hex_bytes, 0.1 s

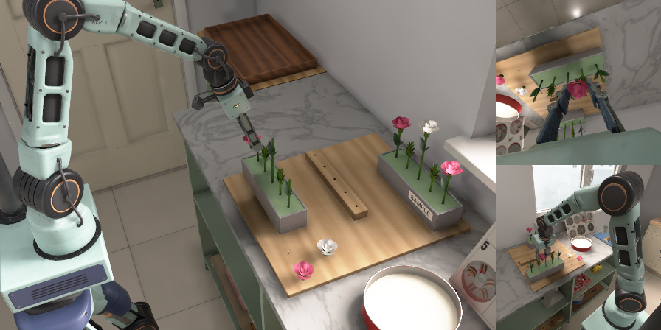R -36 832 1111, 30 95 11, -34 0 94, 40. Base. Camera 1042, -4 64 77, 100 6 0

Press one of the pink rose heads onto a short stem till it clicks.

7778DB7F6800800800B9B800800800
